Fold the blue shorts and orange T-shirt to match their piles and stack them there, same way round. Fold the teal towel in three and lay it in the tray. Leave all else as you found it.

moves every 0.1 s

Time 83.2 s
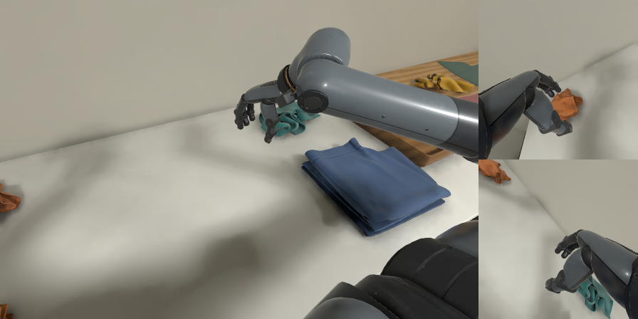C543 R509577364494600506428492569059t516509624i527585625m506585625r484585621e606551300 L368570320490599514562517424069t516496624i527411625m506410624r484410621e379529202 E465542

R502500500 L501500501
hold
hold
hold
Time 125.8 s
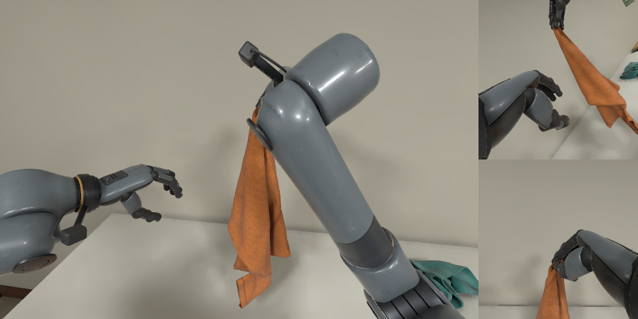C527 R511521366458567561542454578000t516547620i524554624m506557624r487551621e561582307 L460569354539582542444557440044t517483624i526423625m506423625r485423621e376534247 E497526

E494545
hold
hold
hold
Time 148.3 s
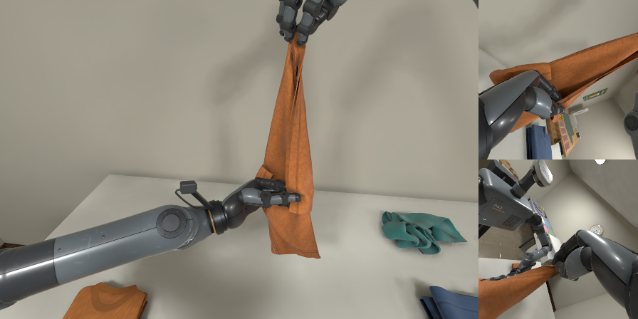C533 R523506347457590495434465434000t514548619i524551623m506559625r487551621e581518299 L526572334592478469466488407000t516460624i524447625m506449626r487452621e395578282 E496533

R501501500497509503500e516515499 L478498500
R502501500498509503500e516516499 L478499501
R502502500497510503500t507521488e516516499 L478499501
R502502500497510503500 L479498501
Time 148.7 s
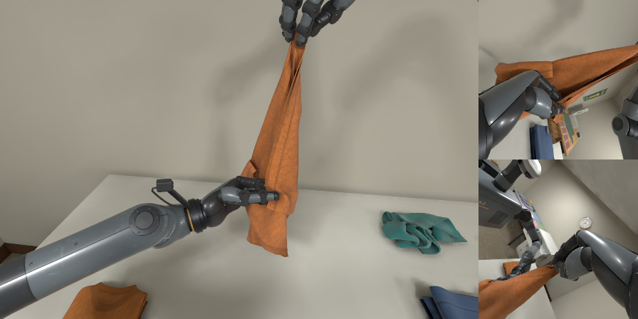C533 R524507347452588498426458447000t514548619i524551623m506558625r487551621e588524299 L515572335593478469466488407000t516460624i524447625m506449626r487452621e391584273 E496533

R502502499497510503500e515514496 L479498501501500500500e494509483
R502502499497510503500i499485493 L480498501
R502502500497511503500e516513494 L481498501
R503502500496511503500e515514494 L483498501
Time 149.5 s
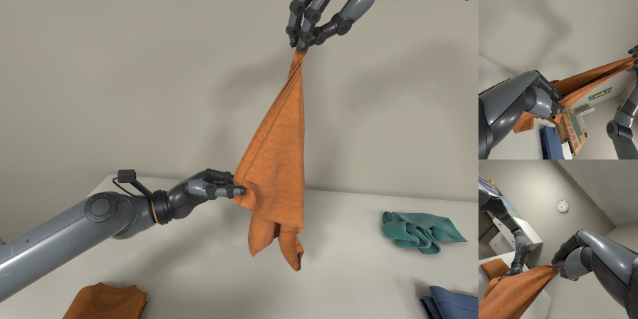C533 R526509347445584506418448478000t514548619i524552623m506558625r487550621e602535293 L500570336595488470469491405000t516460624i524447625m506449626r487452621e384583263 E496533

R503504499496512503500 L487494502505497509500
R504504499496512503500 L488493502506497509500
R504504499497512504500 L488494502506497509500
R504505500497512504500 L489493503506497509500
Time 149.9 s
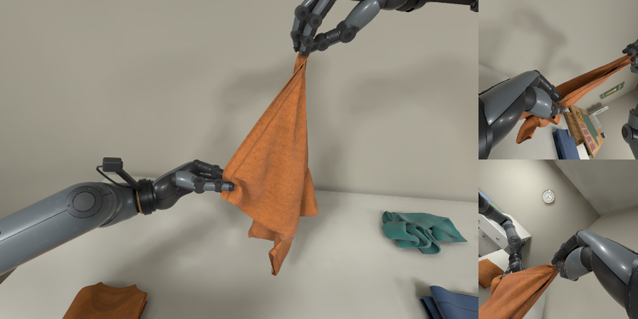C533 R527511348443581512418443497000t514549619i524552623m506558625r487550621e609537285 L494567338597504474475496403000t516460624i524447625m506449626r487452621e379571261 E496533

R505505500496512503500 L490492503506497509500
R505505500496512503500 L490492503506497510500
R505506500496512503500t507521489 L491492503506497510500
R505506499496512504500 L492492504505497509500
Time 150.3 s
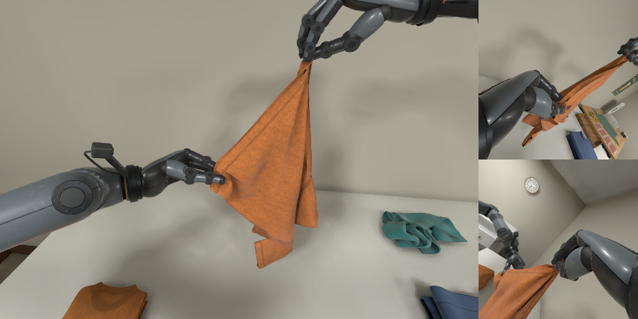C533 R529514348442579518422439515000t514549619i524552623m506559626r487550621e615537276 L490564339596520480479501402000t516460624i524447625m506449625r487452621e376559260 E496533

R505505499496513504500e511491474 L492492504505497509500
R506505500496513503500 L492491504506497510500
R506506500496513503500 L492490504507497510500
R505506500496512503500t507522488 L493490504507497510500
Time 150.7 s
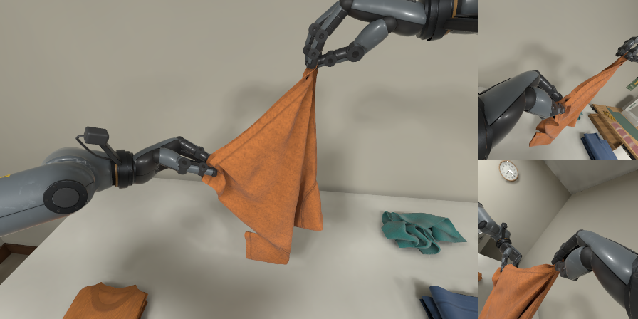C533 R532516348442578525430437534000t514549619i524553624m506559626r487550621e619534265 L486561342593535487483508402000t516460624i524447625m506449625r487452621e376548258 E496533

R506505500497512503500 L493489504507496511500
R506505501497512503500m500487494 L493488506507496511500
R507505501496512503500 L494488507507496511500
R507506501496512503500i499483492 L494488508506496511500
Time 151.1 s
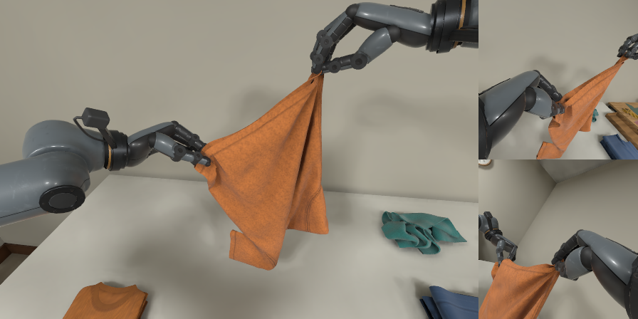C533 R535519349443576531441436549000t514549619i524553624m506559626r487550621e621530255 L483556345586552497487516402000t516460624i524447625m506449625r487452621e376542256 E496533

R507506502496512503500 L494486508507497511500
R507505502496512503500 L495486508507497511500
R508505502496512503500 L497486508507496511500
R508506501497512503500t506522488 L498486507507496510500
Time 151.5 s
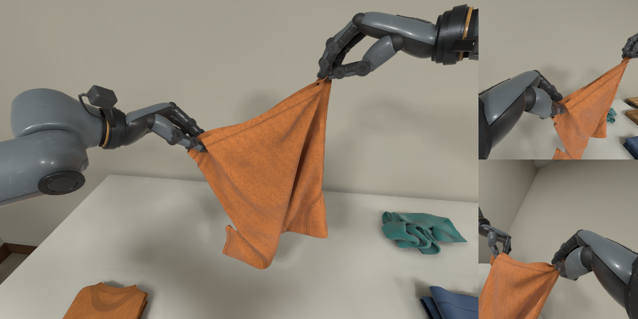C533 R538521350446576537454437563000t515549619i524553624m506559626r487550621e620526246 L481551349576565508489524403000t516460624i524447625m506449625r487452621e377539258 E496533

R507506501497512503500 L498487507507497510500
R506506501496512503500 L500487507506497510500
R505505502496512503500 L501488507506497510500
R505505502497512503500 L501489507506497510500e505494509
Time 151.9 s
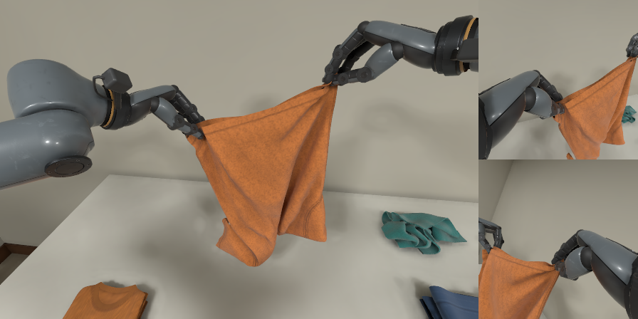C533 R540523351449575541467438572000t515549619i524553624m506559626r487550621e619522239 L481546352566573516490530405000t516460624i524447625m506449625r487452621e379538262 E496533

R505506502497512503500e492487486 L501489506506497509500e505493509
R505505501496511503500e492488488 L502488505506497509500
R505504501496511503500e490486488 L502489505506497509500
R505505502497511503500e491488490 L502489506505497508500
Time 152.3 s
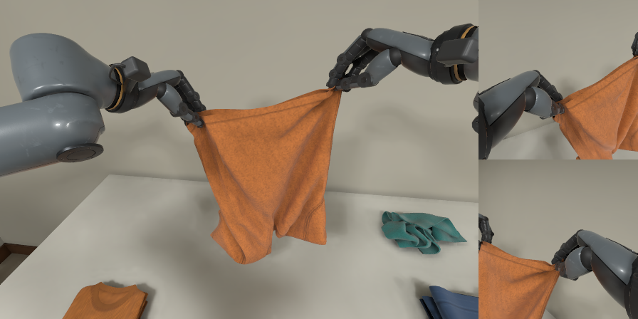C533 R543526352454576546485442580000t515549619i524553624m506559626r487550621e615516233 L481541355552581527489538408000t516460624i524447625m506449625r487452621e381536266 E496533

R503505501497510503500e496494495 L502489506505497508500
R504504501497510503500e500500499 L502490506505497508500
R504503502497511503500e501501500 L502490505505498508500
R504504502497510503500 L502490505505498508500
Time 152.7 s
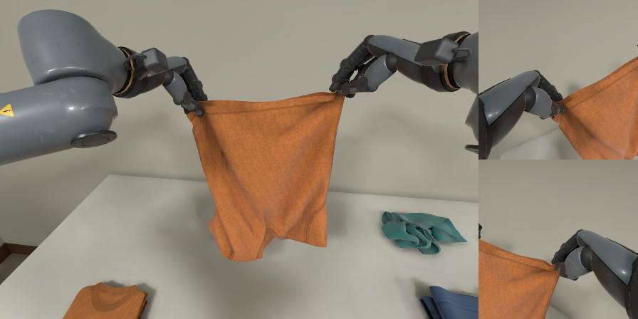C533 R545528353458576550500445584000t515549620i524553624m506559626r487550621e614514232 L481536358541584535488544411000t516460624i524447625m506449625r487452621e384534270 E496533

R504504501497510503500 L502491505505498508500
R503504501497510503500 L501491505505497507500
R502504501497509503500 L502491505505497507500
R503504502497508502500 L502491505504498507500
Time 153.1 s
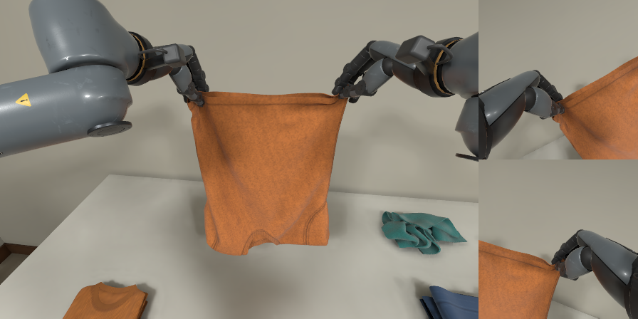C533 R546530353462577552515450585000t514549619i524553624m506559626r487550621e615515234 L482533361530585543486549414000t516460624i524447625m506449625r487452621e387532274 E496533

R503504502498508502500 L502492504504498506500
R502502501499505501500 L500495502
L500498500501500501500
hold
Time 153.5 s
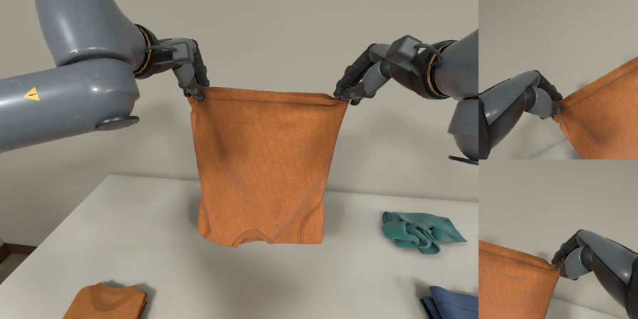C533 R547531354464577553520451585000t514549619i524553624m506559626r487550621e615516236 L482531362526585546485550415000t516460624i524447625m506449625r487452621e389531276 E496533

R499500499
hold
hold
hold
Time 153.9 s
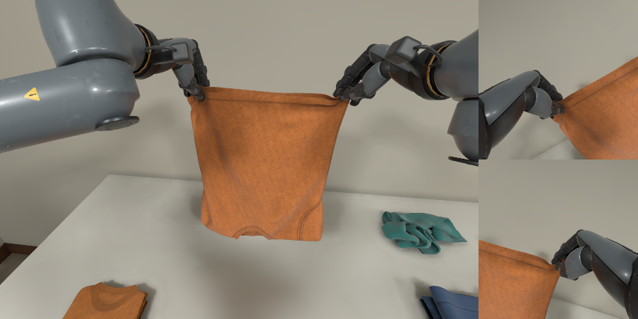C533 R547531354464577553520451585000t514549619i524553624m506559626r487550621e615516236 L482531361526585546485550415000t516460624i524447625m506449625r487452621e389531276 E496533

R501499500 L500501500
L499501500
R500500500
hold
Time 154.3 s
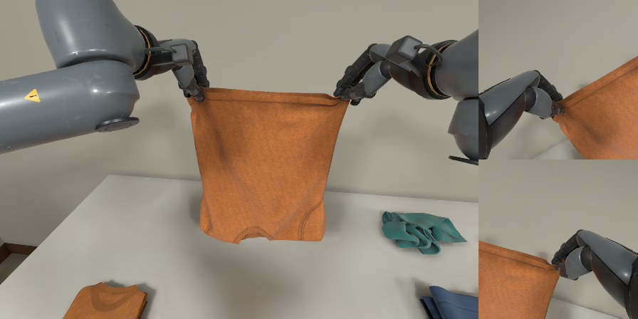C533 R547531354464577553520451585000t514549619i524553624m506559626r487550621e615516236 L482531362526585546485550415000t516460624i524447625m506449625r487452621e389531276 E496533

hold
hold
hold
hold
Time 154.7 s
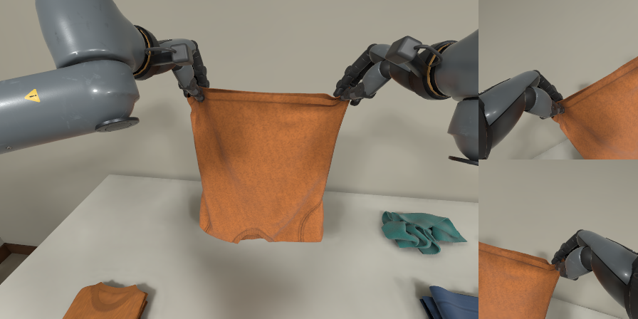C533 R547531354464577553520451585000t514549619i524553624m506559626r487550621e615516236 L482531362526585546485550415000t516460624i524447625m506449625r487452621e389531276 E496533

hold
hold
hold
hold
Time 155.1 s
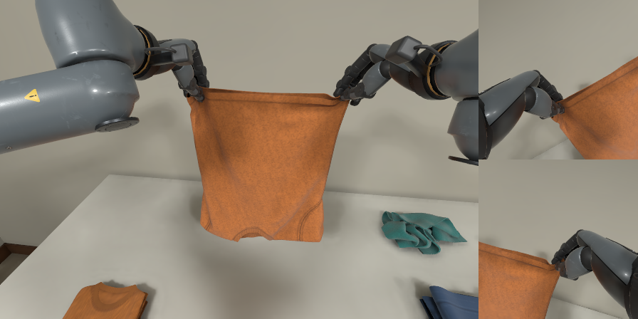C533 R547531354464577553520451585000t514549619i524553624m506559626r487550621e615516236 L482531362526585546485550415000t516460624i524447625m506449625r487452621e389531276 E496533

hold
hold
hold
hold
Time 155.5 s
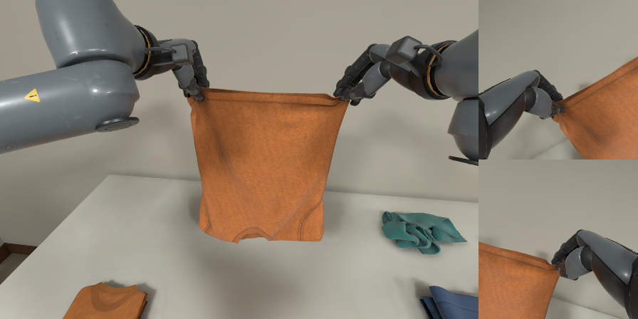C533 R547531354464577553520451585000t514549619i524553624m506559626r487550621e615516236 L482531362526585546485550415000t516460624i524447625m506449625r487452621e389531276 E496533

hold
hold
hold
hold
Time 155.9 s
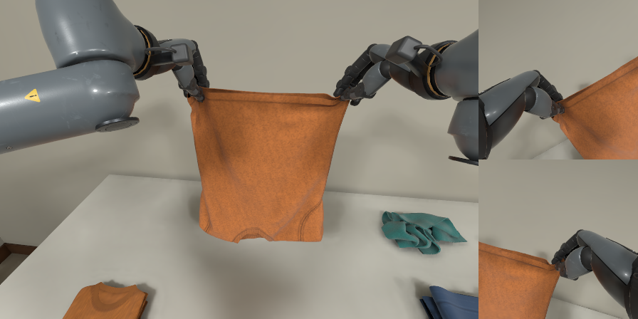C533 R547531354464577553520451585000t514549619i524553624m506559626r487550621e615516236 L482531362526585546485550415000t516460624i524447625m506449625r487452621e389531276 E496533

hold
hold
hold
hold
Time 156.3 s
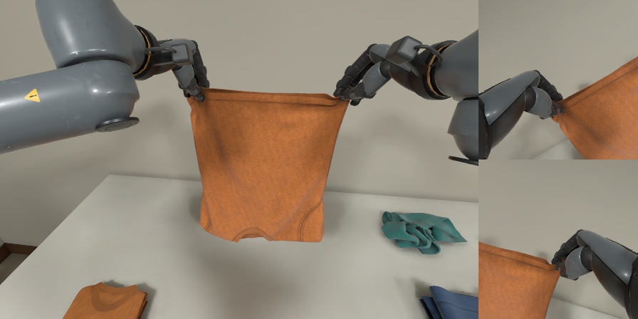C533 R547531354464577553520451585000t514549619i524553624m506559626r487550621e615516236 L482531362526585546485550415000t516460624i524447625m506449625r487452621e389531276 E496533

hold
hold
hold
hold
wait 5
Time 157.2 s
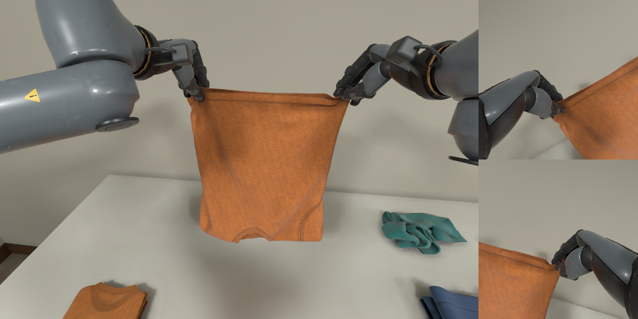C533 R547531354464577553520451585000t514549619i524553624m506559626r487550621e615516236 L482531362526585546485550415000t516460624i524447625m506449625r487452621e389531276 E496533

hold
hold
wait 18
Re502503502
Re505508505
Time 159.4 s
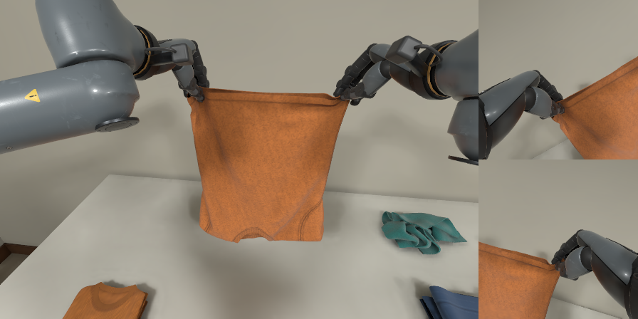C533 R547531354464577553520451585000t514549619i524553624m506559626r487550621e616517236 L482531362526585546485550415000t516460624i524447625m506449625r487452621e389531276 E496533

Re506510507
R500500505500500499500 L500500505
R500500515501499496500 L500500515501501501500
R500501523501498494500 L501501523502501502500
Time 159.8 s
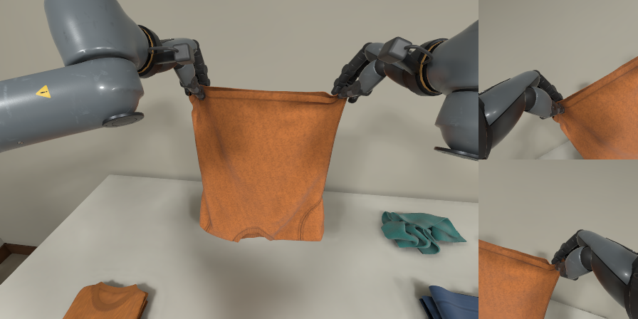C533 R547531358467578553517449585000t514549619i524553624m506559626r487550621e620524244 L482531366525585547484551416000t516460624i524447625m506449625r487452621e390532278 E496533

R501503527502498494500e510546550 L501503527502501501500
R501504528502498493500e502536543 L501504528503501501500
R499503525502498493500e496527537 L500503525503502501500
R498503523502498493500 L499502523503502501500
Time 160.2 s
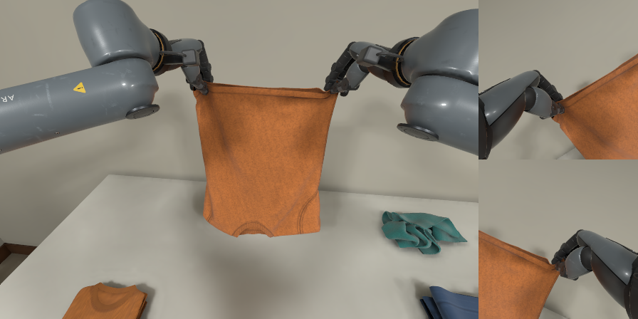C533 R547533369473580554509446584000t514549619i524553624m506559626r487550621e621540263 L482533377525584549481554418000t516460624i524447625m506449625r487452621e393534282 E496533

R499504523503498492500 L499504523503501501500e508502509
R500505525503498492500 L500505525504501502500
R500506526502497492500 L501506525504502502500
R500508525502498493500 L501508525503501501500
